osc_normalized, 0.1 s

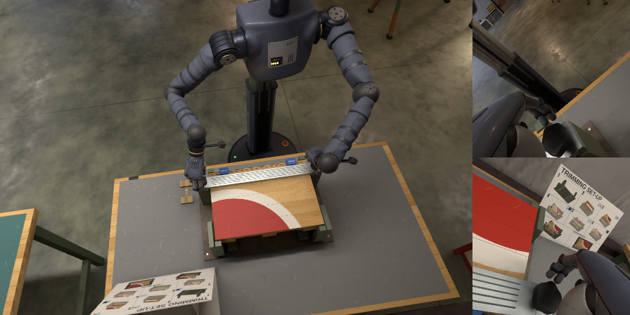R 420 -445 220, 0 1 -100, 90 -44 0, 56, tips 15 11 124, 23 82 126, 6 82 125, -10 41 65, -21 38 58. L 490 45 221, 0 0 -100, 97 -23 0, 57, tips 16 -11 125, 23 -83 126, 6 -83 125, -10 -40 65, -21 -39 59. Base. Camera 1003 -405 1339, -50 10 -86, 27 96 -5

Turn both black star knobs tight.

[0.002, 0.000, 0.022, 0.000, 0.000, 0.000, -0.17, 0.000, 0.000, 0.000, 0.000, 0.000, 0.000, 0.000, 0.000, 0.000, 0.000, 0.000, 0.000, 0.000, 0.000, 0.000, 0.001, 0.000, 0.021, 0.000, 0.000, 0.000, -0.18, 0.000, 0.000, 0.000, 0.000, 0.000, 0.000, 0.000, 0.000, 0.000, 0.000, 0.000, 0.007, 0.000, 0.000, 0.000, 0.000, 0.000, 0.000]
